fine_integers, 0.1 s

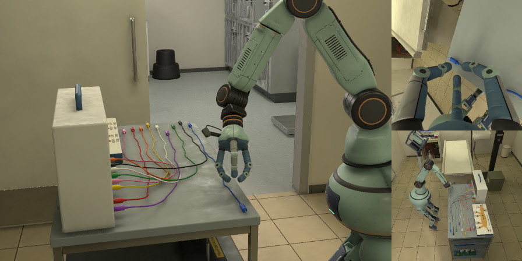R 376 168 74, 0 70 -71, -3 -71 -70, 23, tips 0 -20 147, 17 10 147, -17 10 147. Base. Camera 446 1472 621, 3 -95 -30, -100 -2 -1
37649,16802,7426,-23611,327,66,2340,0,-1957,14665,1736,983,14678,-1676,1011,14684,0,0,0

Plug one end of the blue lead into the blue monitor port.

36172,18035,5217,-23716,-734,419,2359,0,-1893,14656,1732,971,14682,-1708,1040,14691,0,1,-1
